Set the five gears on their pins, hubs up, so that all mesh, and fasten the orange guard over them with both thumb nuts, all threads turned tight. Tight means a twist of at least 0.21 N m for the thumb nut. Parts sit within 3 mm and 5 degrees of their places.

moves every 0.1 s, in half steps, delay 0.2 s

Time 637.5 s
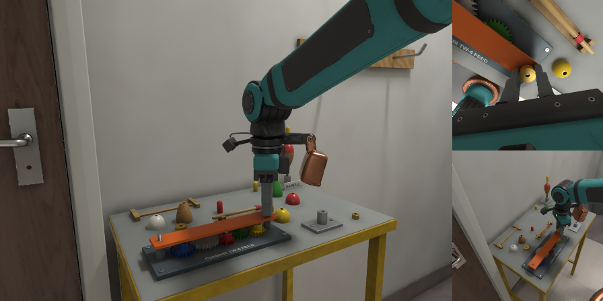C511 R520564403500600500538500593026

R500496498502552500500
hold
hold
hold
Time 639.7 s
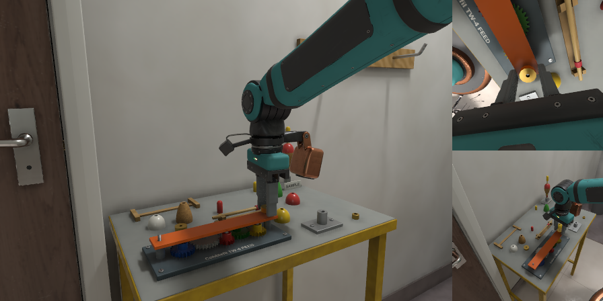C511 R520564403501600500443500582036

R502498500500358500500
R502498498500360502500
R502498498500360502500
R502496498500360500500
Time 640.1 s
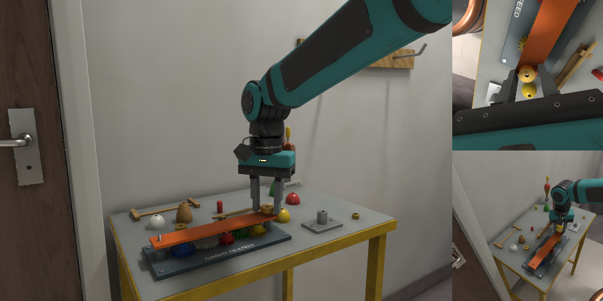C511 R520564403501600500401501513036

R502496498500358500500
R502498498500358500500
R502498498500360500500
R502498500498360500500
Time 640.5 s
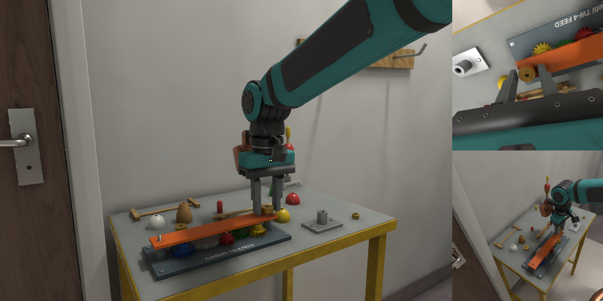C511 R520564403501600500417501445036

R500496500498360500500
R500498500498358500500
R502498498500358500500
R502498498500358500500
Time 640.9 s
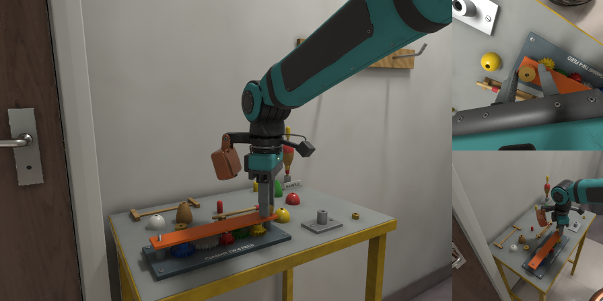C511 R520564403501600500484500401036

R502498498500360500500
R502496498498360500500
R502498498498360500500
R502496498498360500500
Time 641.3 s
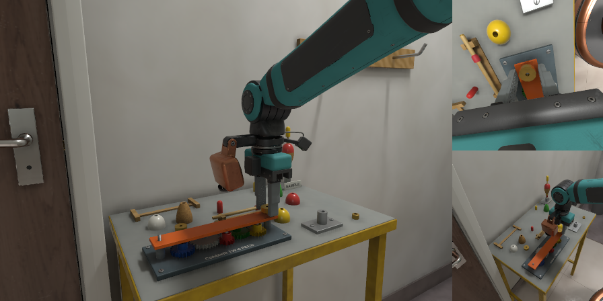C511 R520564403501600500561500421036

R500498500500358500500
R500498500500384500500
R500498498500426500500
R502498498
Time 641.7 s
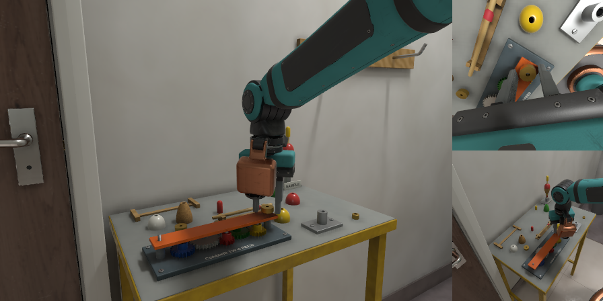C511 R520564403500600500600500491036

hold
R502498498500500500464
hold
hold
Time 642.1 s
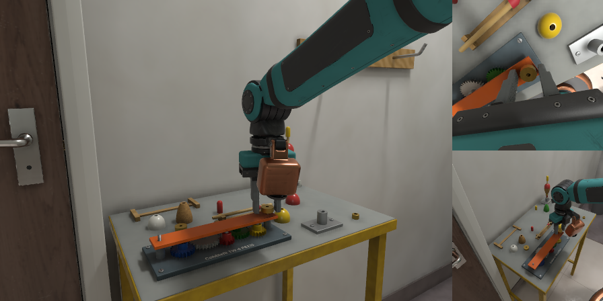C511 R520564403500600500599500513034

hold
R500498498500524500500
R500498498500568500500
R500498498500608500500
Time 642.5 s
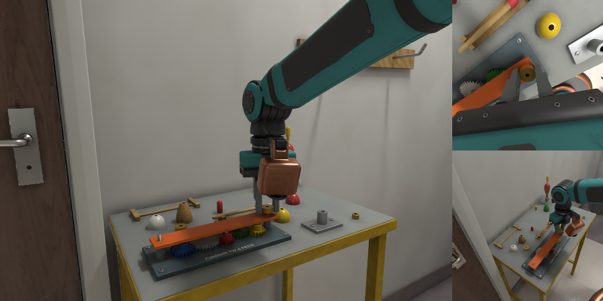C511 R520564403500600500600500506026

R500498498502632500500
R500498498502640500500
R500498498500642500500
R500498498500642500500
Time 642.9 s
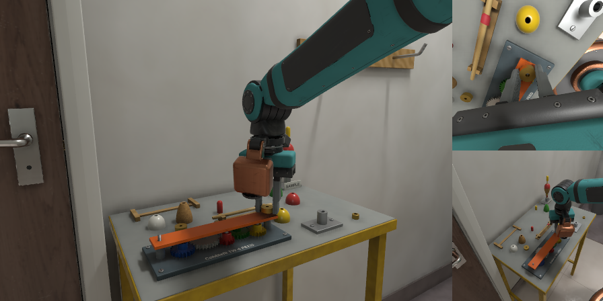C511 R520564403501600500584499446026

R500498498500644500500
R500498498502644500500
R500498498502644500500
R500498498502642500500
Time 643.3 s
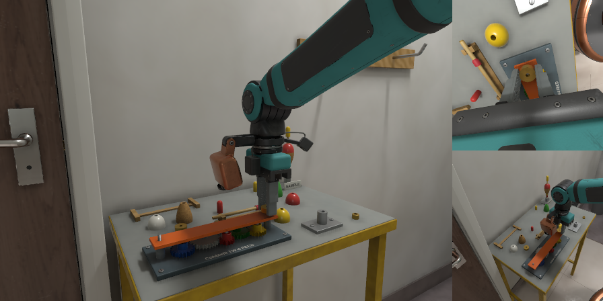C511 R520564403501600500517500402026

R500498498502642502500
R500498498502642500500
R500498498502642500500
R500498498502642500500
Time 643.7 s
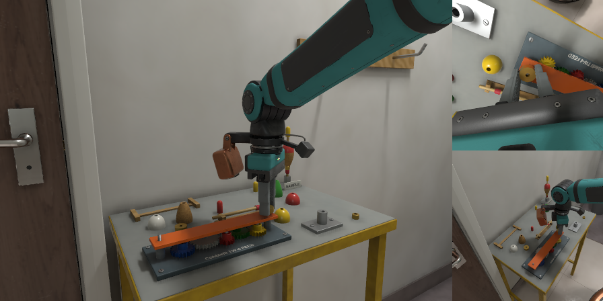C511 R520564403500600500440500420026

R500498498502642500500
R500498498502644500500
R500498498502644500500
R500498498502642500500
